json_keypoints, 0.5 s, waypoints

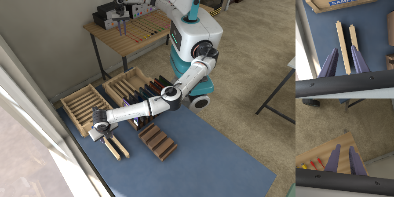R 435 -439 984, 0 0 -100, 100 -2 0, 25. L 609 415 866, 9 -18 -98, -88 -48 1, 38. Base. Camera 460 867 1693, -11 -63 -77, -98 18 -1
{"right": {"points": [435.8, -439.4, 1104.4, 412.8, -438.4, 984.5, 457.9, -439.4, 984.3]}, "left": {"points": [598.2, 437.4, 983.5, 583.2, 401.5, 866.4, 634.2, 429.4, 865.7]}, "base": [0.0, 0.0, 0.000]}

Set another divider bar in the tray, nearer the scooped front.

{"right": {"points": [435.6, -439.5, 1104.5, 412.6, -438.4, 984.5, 457.7, -439.4, 984.4]}, "left": {"points": [602.7, 437.2, 965.6, 590.9, 400.1, 848.5, 640.4, 430.6, 848.2]}}
